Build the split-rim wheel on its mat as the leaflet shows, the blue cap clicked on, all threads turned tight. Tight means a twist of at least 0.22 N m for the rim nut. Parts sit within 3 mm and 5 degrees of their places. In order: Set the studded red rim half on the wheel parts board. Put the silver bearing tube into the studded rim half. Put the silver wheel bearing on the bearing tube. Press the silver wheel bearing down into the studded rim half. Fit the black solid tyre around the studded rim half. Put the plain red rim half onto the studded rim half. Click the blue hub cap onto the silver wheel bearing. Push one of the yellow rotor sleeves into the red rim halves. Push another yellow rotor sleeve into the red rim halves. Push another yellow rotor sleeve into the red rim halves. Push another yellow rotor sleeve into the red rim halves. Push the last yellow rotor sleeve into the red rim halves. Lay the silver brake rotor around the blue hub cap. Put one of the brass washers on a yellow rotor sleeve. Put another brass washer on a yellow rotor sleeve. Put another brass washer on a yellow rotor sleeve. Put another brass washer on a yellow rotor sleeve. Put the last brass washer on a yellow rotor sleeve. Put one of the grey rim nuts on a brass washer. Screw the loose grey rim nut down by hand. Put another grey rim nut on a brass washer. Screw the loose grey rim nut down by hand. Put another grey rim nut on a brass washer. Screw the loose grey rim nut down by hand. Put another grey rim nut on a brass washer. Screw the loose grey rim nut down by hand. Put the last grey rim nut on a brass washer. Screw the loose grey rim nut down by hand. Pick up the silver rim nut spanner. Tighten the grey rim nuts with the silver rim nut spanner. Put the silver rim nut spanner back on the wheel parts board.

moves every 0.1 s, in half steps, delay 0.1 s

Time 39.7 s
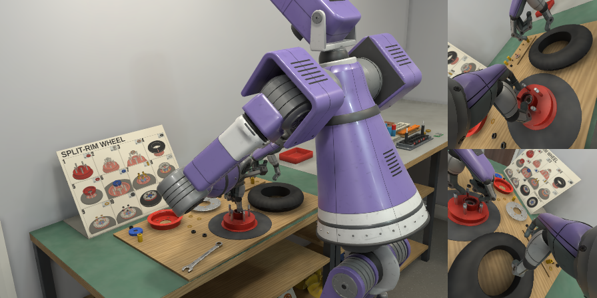C518 R524658630501600499401501512033t516512614i516576608m506544575r490541566e620588630 L503662584500600500515500401019t517477607i517430608m506456575r490459566e471608494

R424538571501480501500t500507494 L451464447500494500500
R424538571501480501500t500506499i501494498m500500499r500500499 L436472431500494500500
R425540569500480500500t500500499i500499500r500499500 L428478422500494500500
R429538565501480499500t501504498i501497499 L427480421500494500500e482430407
R444536552501484501500t502513495i502490497m500500498r500500498 L429482424499494499500e489428415
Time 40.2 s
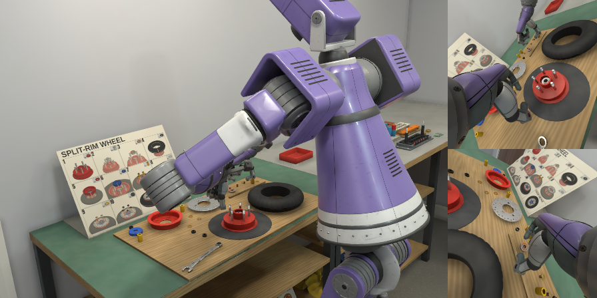C518 R504668648501600499400501493023t516519607i517572607m506544574r490540566e593594630 L487655567500600500520500402019t517477607i517430608m506456575r490459566e465595473

R465538533501490501500t501502499i500501500m500500501r500501500 L432482429499494499500e496432422
R487538515m500500501r500500501 L440486435500494500500e501440434
R497518506 L457488453
Ri499502501 L472492469500498500500
R501502501 L486496485
